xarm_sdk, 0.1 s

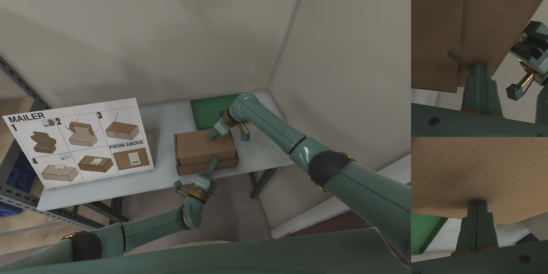R 529 -72 114, 13 50 -86, -79 58 22, 0. L 415 -73 104, 86 -51 6, -7 -1 100, 0. Base. Camera 102 -7 694, 58 -6 -81, -10 -100 0
right.set_servo_cartesian([528.6, -72.1, 114.4, 165.8, 27.9, -133.0])
right.set_gripper_position(0)
left.set_servo_cartesian([414.9, -72.7, 103.9, 86.8, -2.7, 59.5])
left.set_gripper_position(0)
base.move(0.0, 0.0, 0.0)

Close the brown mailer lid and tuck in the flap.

right.set_servo_cartesian([525.7, -72.6, 109.7, 165.6, 27.2, -132.9])
right.set_gripper_position(37)
left.set_servo_cartesian([416.2, -73.3, 104.9, 86.5, -2.7, 59.6])
left.set_gripper_position(2)
base.move(-0.1, 0.0, 0.0)
